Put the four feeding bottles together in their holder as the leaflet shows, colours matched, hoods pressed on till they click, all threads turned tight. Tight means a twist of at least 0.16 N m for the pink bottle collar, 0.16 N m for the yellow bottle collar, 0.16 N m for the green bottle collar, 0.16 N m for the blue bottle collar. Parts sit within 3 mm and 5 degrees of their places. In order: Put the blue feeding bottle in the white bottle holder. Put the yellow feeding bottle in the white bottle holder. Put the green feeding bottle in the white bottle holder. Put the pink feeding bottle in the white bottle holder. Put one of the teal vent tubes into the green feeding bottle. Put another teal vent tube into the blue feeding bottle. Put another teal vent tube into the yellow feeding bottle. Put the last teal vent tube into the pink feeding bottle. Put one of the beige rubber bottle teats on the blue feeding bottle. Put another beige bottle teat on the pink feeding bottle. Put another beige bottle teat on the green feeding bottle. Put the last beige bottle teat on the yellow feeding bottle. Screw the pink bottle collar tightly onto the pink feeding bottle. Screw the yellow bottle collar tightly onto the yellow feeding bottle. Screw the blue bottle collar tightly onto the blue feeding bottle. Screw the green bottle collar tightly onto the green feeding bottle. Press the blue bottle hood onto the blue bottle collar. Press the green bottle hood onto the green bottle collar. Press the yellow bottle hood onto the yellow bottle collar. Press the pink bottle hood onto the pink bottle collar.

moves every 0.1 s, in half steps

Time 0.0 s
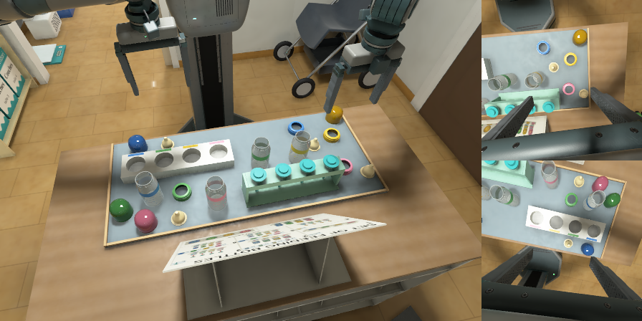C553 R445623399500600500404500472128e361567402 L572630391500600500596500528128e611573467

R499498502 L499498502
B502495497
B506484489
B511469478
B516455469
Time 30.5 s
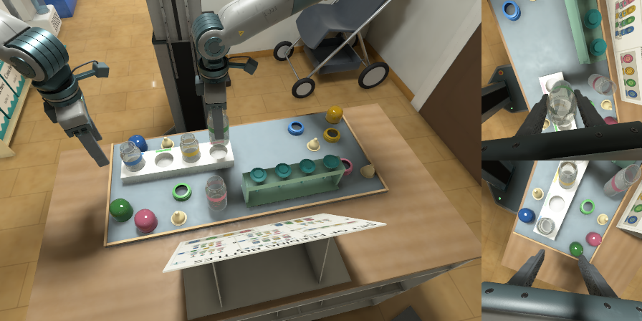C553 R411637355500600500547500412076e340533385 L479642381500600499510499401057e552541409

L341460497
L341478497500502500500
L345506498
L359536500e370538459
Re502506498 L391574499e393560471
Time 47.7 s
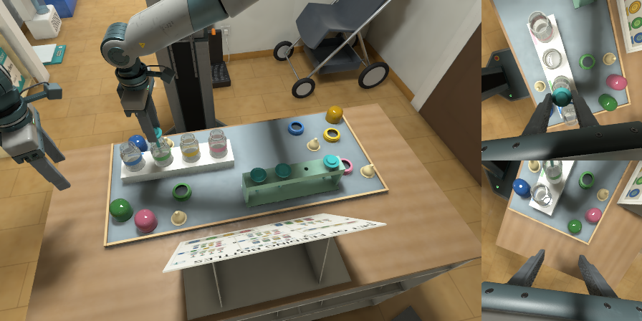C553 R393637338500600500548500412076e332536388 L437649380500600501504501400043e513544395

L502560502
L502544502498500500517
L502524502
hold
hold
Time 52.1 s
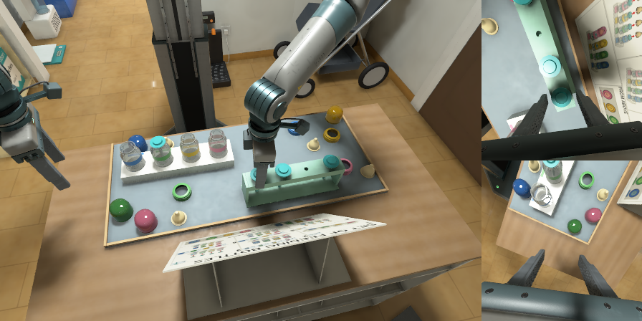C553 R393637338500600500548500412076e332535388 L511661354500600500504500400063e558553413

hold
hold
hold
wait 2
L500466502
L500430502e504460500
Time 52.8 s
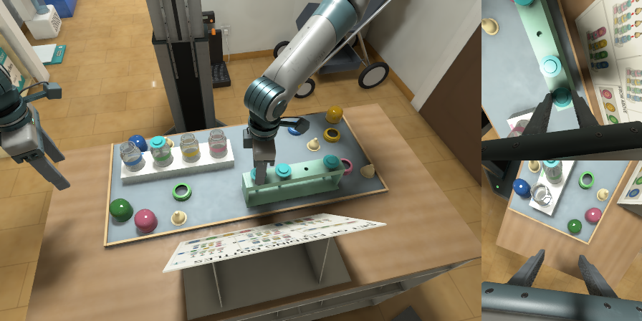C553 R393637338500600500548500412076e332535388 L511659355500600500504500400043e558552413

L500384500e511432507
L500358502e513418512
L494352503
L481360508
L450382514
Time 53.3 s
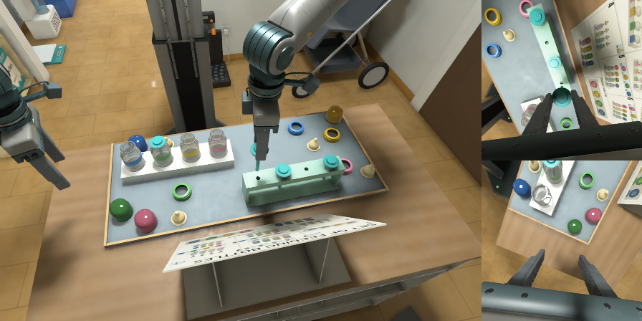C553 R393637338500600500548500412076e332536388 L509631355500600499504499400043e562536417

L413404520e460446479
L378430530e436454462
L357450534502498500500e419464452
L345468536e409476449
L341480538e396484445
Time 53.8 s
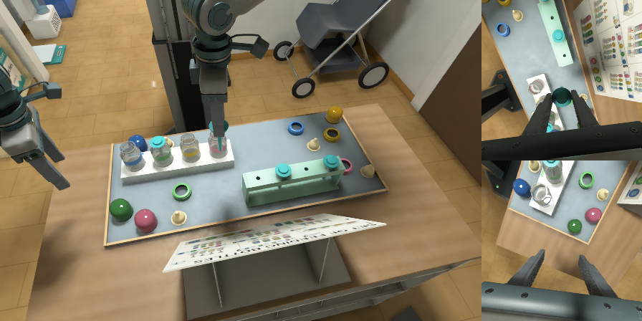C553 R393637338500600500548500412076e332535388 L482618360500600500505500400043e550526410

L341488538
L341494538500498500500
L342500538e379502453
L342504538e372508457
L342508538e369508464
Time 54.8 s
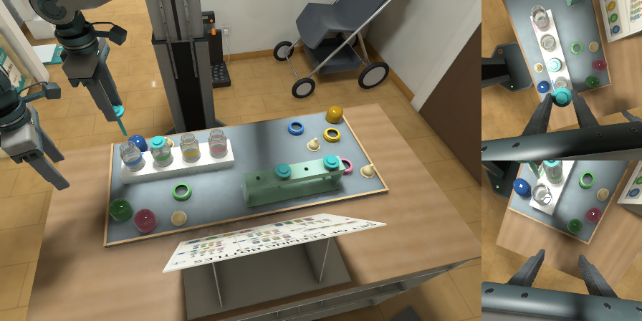C553 R392637338500600500548500412076e332535388 L418622374501600500507500400043e497527395

L467546510
L489558505
L500548504
hold
hold
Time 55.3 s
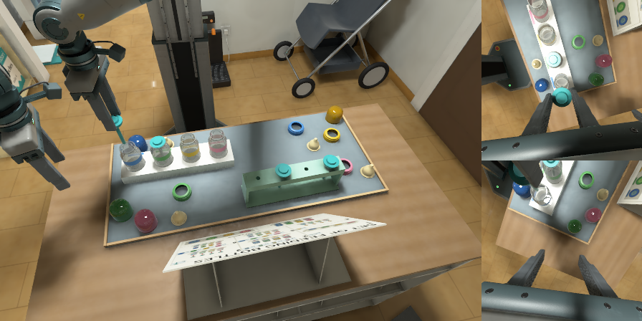C553 R393637338500600500548500412076e332535388 L415631375500600500507500400043e493534394

hold
hold
L504498502
R502498502
hold
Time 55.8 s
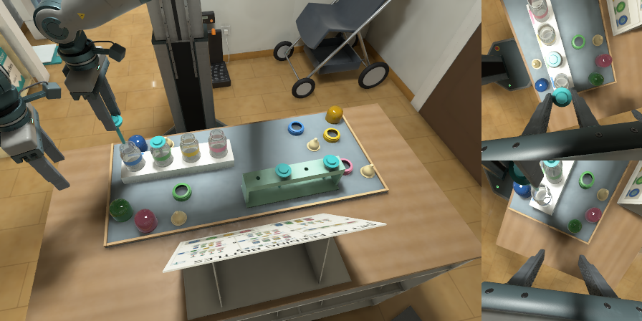C553 R393637338500600500548500412076e332535388 L415631375500600500507500400043e493534394

R504498502 L506498503
L506498503
hold
hold
hold
L500526502e490516499
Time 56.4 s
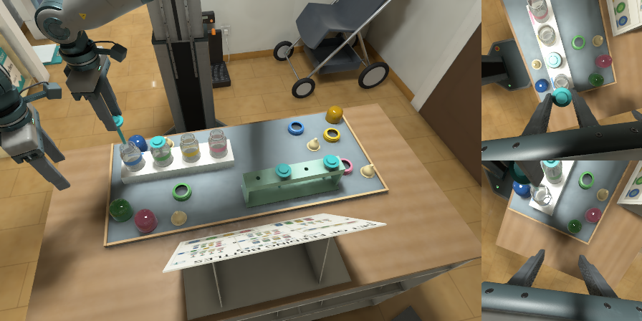C553 R393637338500600500548500412076e332535388 L416631375500600500507500400043e493534394

L500556504
L500584504
L500594502
L502590500
L504582502e486556500
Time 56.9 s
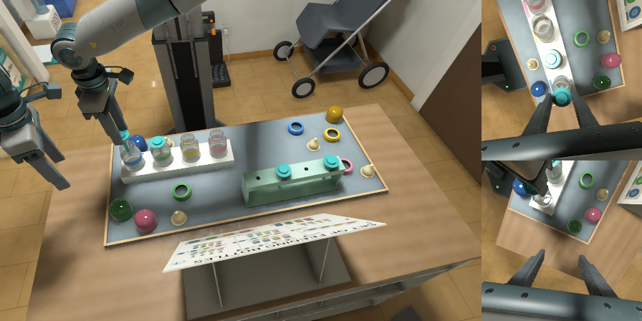C553 R393637338500600500548500412076e332536388 L415647375500600501507501400043e491545393

L502562504e488546501
L502544504498500500517e488532503
L502524504
hold
hold
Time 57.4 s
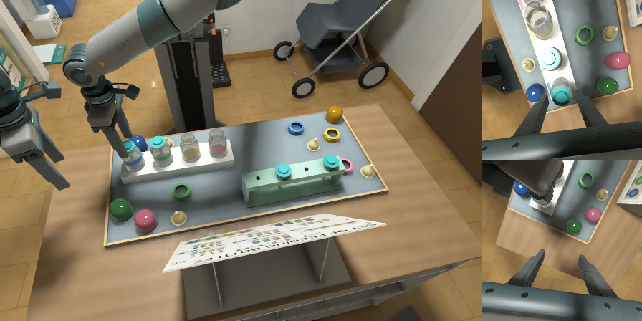C553 R393637338500600500548500412076e332535388 L415657375501600500507500400060e489550394

L502498502
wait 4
L500496504
hold
hold
L506474503
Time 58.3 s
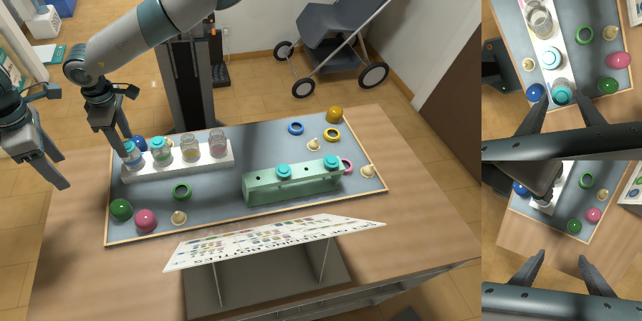C553 R393637338500600500548500412076e332535388 L415657375500600500507500400060e489550394

L518454500
L555438494
Re506504497 L598444489e593454499
L637456482e624456507
L659470481e638468512
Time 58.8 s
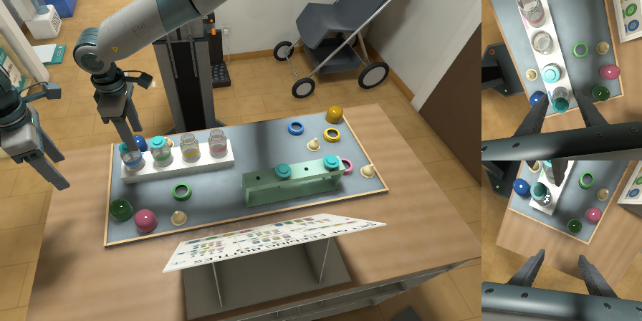C553 R393637338500600500548500412076e333535388 L428647373500600499507499400060e502542394

L670484480e641484521
L672490478e640488529
L672500480e635494536
L670500480500500500504e632496544
L670502480e625500549
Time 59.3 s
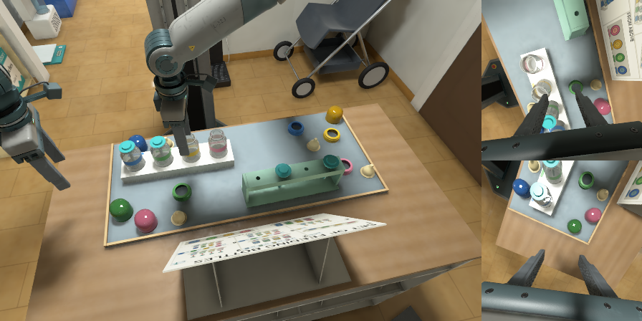C553 R393637338500600500548500412076e332535388 L464645368500600499507499400064e533538400

L672506480e615504552
L670508478e606506555
L670510478e598514556
L670512478e590516557
L670512480e584518558
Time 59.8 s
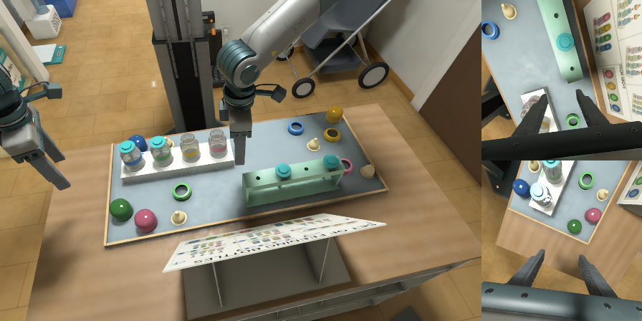C553 R393637338500600500548500412076e332535388 L500647363500600500507500400064e557539413

L659514480e568516552
L643514483
L600524490
L559528493
L522524499
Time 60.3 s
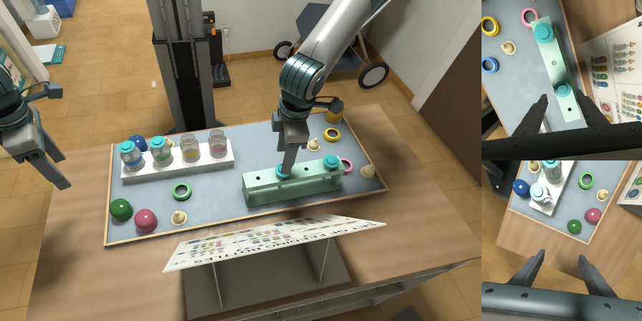C553 R393637338500600500548500412076e332535388 L527652359499600500507500400064e569542422

L506512501500500498500
hold
hold
L500498502
hold
hold
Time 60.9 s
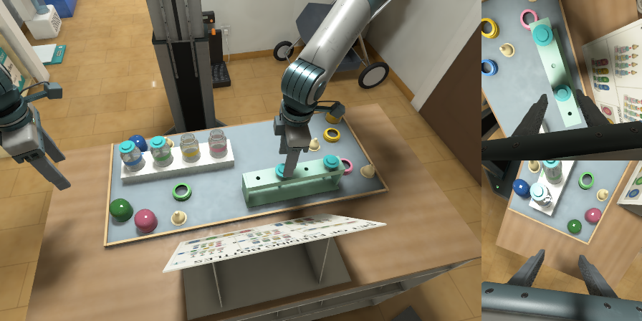C553 R393637338500600500548500412076e332535388 L528653359500600500507500400064e569544422

R498498504
hold
hold
R498498502
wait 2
L500516502
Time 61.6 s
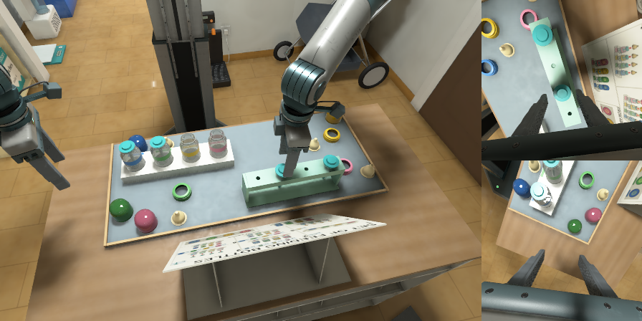C553 R393637338500600500548500412076e332535388 L528653359500600500507500400064e569544422

L498536500
L498546500
L498538500
L500522502
hold
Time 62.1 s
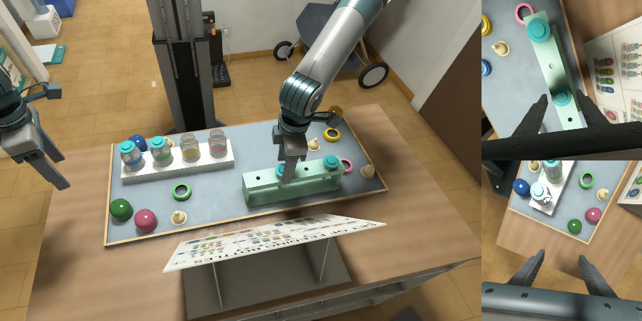C553 R393637338500600500548500412076e332535388 L528661358500600500507500400064e567549420

hold
L500498504500500500477
hold
hold
hold
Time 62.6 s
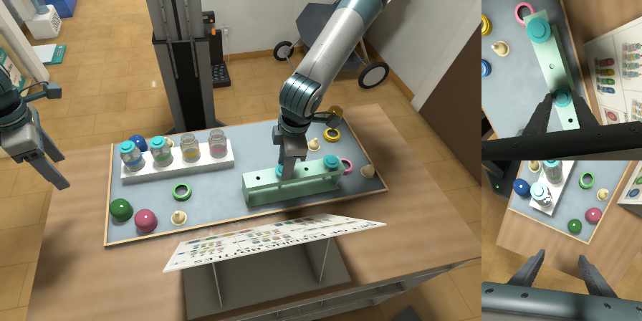C553 R393637338500600500548500412076e332535388 L528661359500600500507500400043e567549420

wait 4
L498498502
L496498502
hold
hold
hold
L498468502e498482498
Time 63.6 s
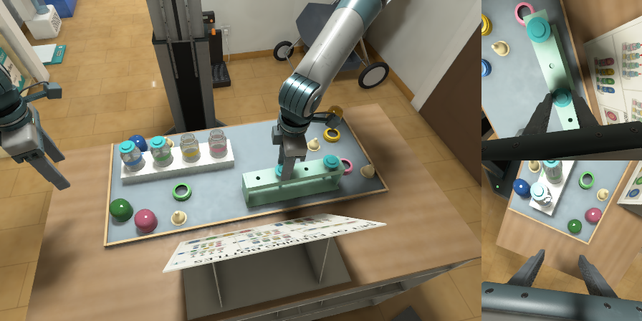C553 R393637338500600500548500412076e332535388 L528661358500600500507500400043e567549420

Re506500497 L500432502e505460505
L500388502e514436514
L498364504e514424518
L491356505
L479366512
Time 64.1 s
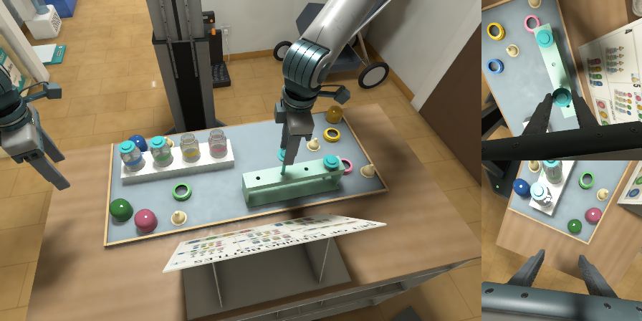C553 R393637338500600500548500412076e332535388 L528640358500600500507500400043e570536424

L447388522
L411412534e475446487
L380440546e459456471
L361460554500498500500e444462459
L352480557e437478452
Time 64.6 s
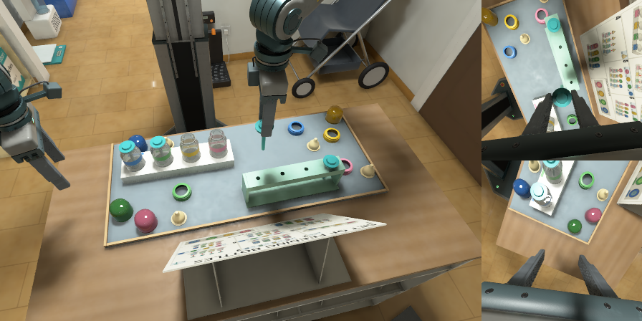C553 R393637338500600500548500412076e332535388 L509622365500600500507500400043e566524422

L350490557e428482447
L350502559e418490442
L352508559e407494439
L352514559e397502437
L357516556e394506441
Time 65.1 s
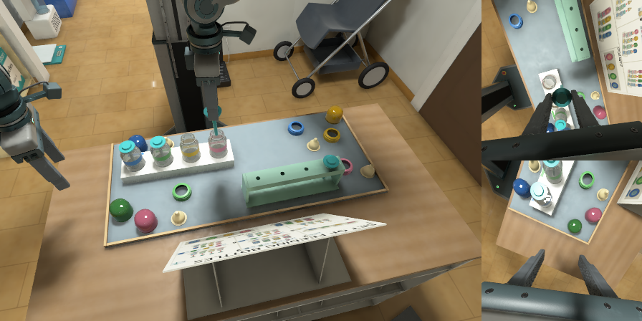C553 R393637338500600500548500412076e332534388 L477622377501600499508499400043e548520410

L375518550
L401520539
L441532525
L474542515
L497536506
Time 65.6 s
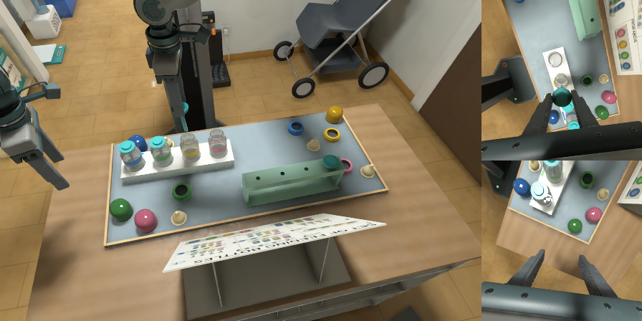C553 R392637338500600500548500412076e332535388 L458629384501600500508500400043e532524402

L504520502
hold
hold
hold
L502526504
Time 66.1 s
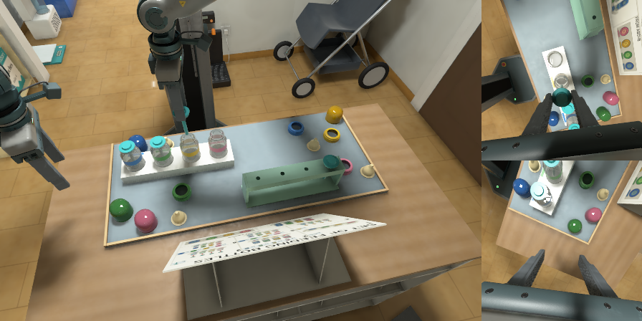C553 R393637338500600500548500412076e332535388 L458631384500600500508500400043e532526402

L504556502e493536491
L504586502e486558486
L504594500e482566486
L502592502e487568488
L502582504e485560490
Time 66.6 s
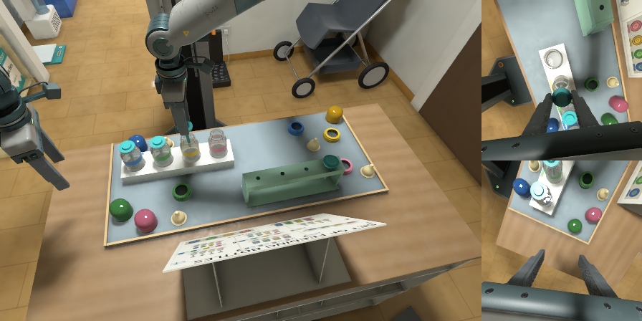C553 R393637338500600500548500412076e332535388 L458647384500600500508500400043e530536399

L502562504e491548495
L502542504500500500517
L502522502
hold
hold
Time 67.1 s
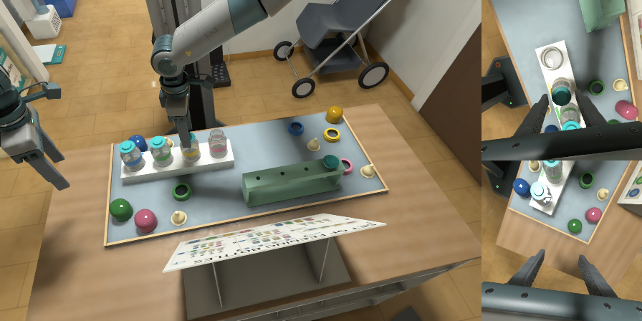C553 R393637338500600500548500412076e332535388 L458657384500600500508500400060e528543398

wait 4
L504500502
R504496504
hold
hold
R502498502
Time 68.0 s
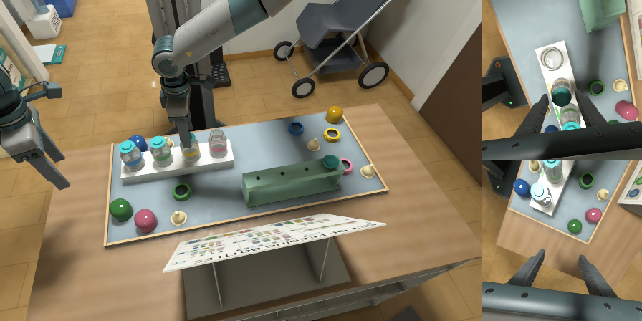C553 R393637338500600500548500412076e332535388 L458657384500600500508500400060e528543398

hold
R506500501500498500500 L502494502
R528504501500488500500 L502476502
R559512499500474500500 L508458503
R595522497500458500500 L537458496
R622530494500448500500e605530460 L574476491
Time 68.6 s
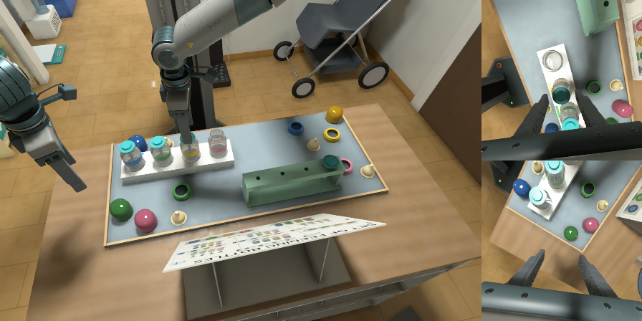C553 R403640338500600500562500421076e338538385 L461651384500600500508500400060e531540399

R638538492498440500500 L617492484
R642542493498438500478 L643496479e609488551
R640546492498438500500 L660496479
R636550494498440500500 L662496479e624512573
R632558493498440500500 L662496479e620522579
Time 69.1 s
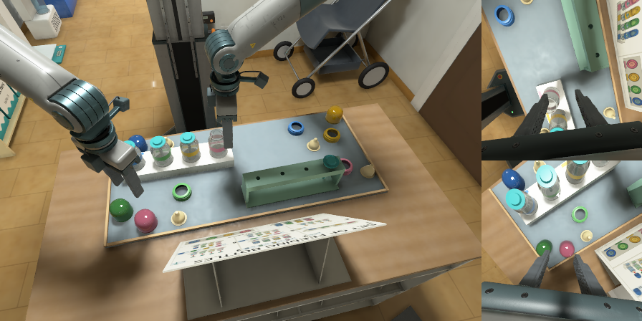C553 R433650335500600500590501456054e364547378 L492651379500600500508500400060e554538411

R628566493498442498500 L662498477498500500504e607522579
R615578495498448498500 L662498475e590510575
R595586495498456498500 L662498475e580506574
R563586497498472500500 L660496474500498498500e565504566
R530576500498486500500 L660496476e561520566
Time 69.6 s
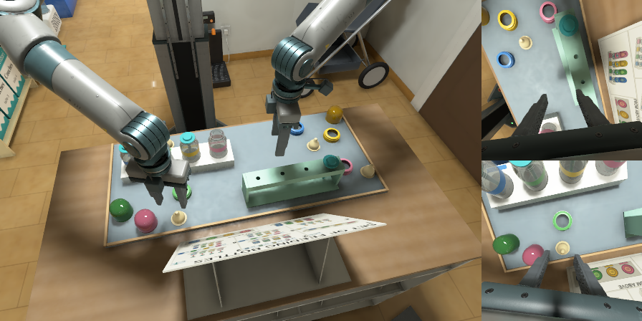C553 R454667334500600501599501488054e389563379 L527651373499600500508500400064e575540428

R506548499 L658494474e555532563
R496522500 L658494476e548530558
L649496479e533526542
R498500504 L633498481e521516529
L592510487
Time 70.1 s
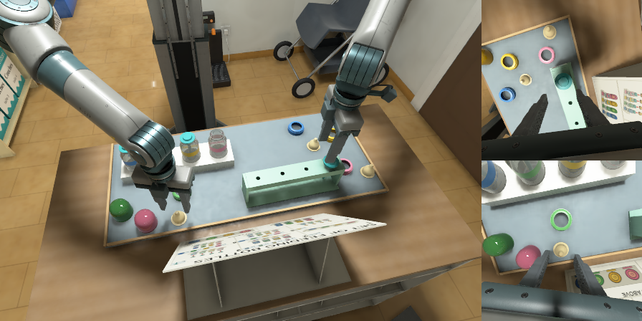C553 R455672334500600500599500489054e392567380 L559650368499600500508500400064e585545440

L551522492
L516520498
L502510500
hold
hold
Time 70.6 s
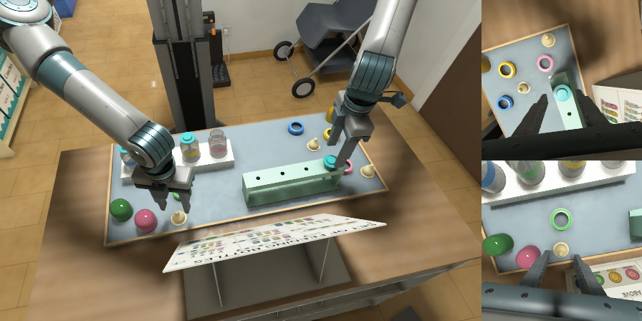C553 R455672334500600500599500488054e392567380 L564654367500600500508500400064e585547441

hold
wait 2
R496498502 L496496502
R494498501 L494496501
L494496501
hold
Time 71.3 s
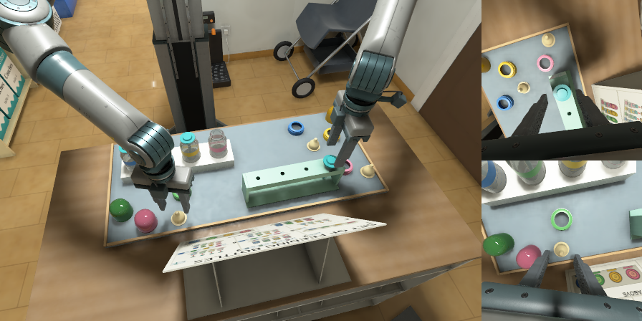C553 R454672334500600500599500488054e392567380 L563653367500600500508500400064e585547441

hold
hold
L498518502
L498536500
L498544500
L500538500
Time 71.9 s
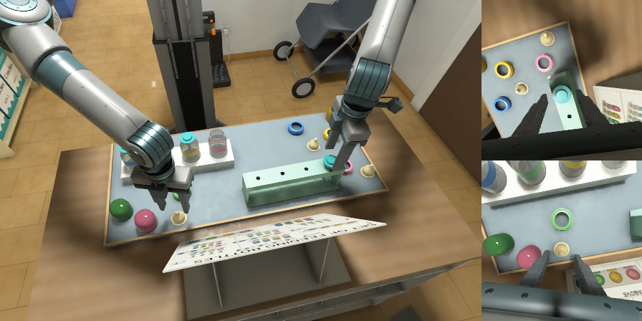C553 R454672334500600500599500488054e392567380 L563658367500600500508500400064e584550439

L498522502
hold
hold
L498496502500500500477
hold
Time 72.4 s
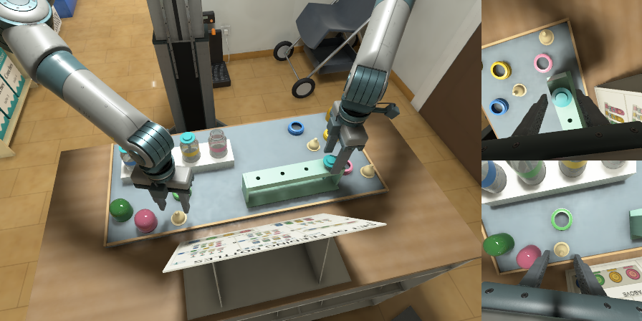C553 R454672334500600500599500488054e392567380 L563661367500600500508500400056e584552439

hold
hold
R498498504
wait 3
L498466502e500482500
L498430502e507464507
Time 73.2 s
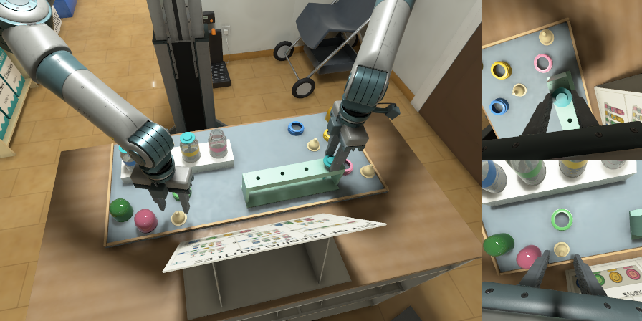C553 R454672334500600500599500488054e392567380 L563661367500600500508500400043e584551439

L498386502e512446518
L496364504e513436524
L489360505e510436521
L477370509
L444392518
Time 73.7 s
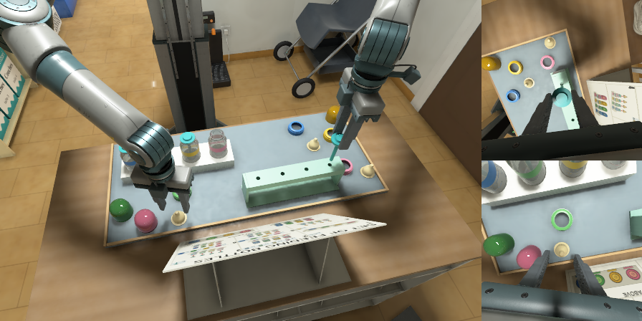C553 R454672334500600500599500488054e392567380 L562635367500600500509499400043e587538444

L408412525
L375436534e482464480
L359456538e474468467
L348474543e465470456
L346488542e456478445
